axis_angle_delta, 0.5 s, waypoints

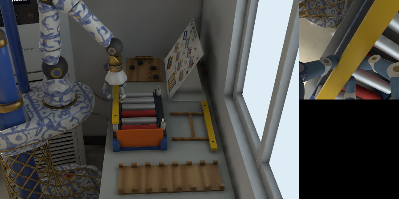R 264 -186 131, 1 0 -100, 89 -45 0, 31, tips 0 -26 146, 19 12 145, -18 12 145. Base. Camera -302 -1437 1071, 41 71 -57, 87 -50 0

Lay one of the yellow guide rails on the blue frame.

position: 0.0 -0.2 -0.9; rotation: 0.43 0.86 -0.27 1.9; gripper: 1.6; thumb: 0.0 0.6 -0.2; index: -0.2 -0.4 -0.1; middle: 0.3 -0.4 -0.2
base: 0.0 0.0 0.0
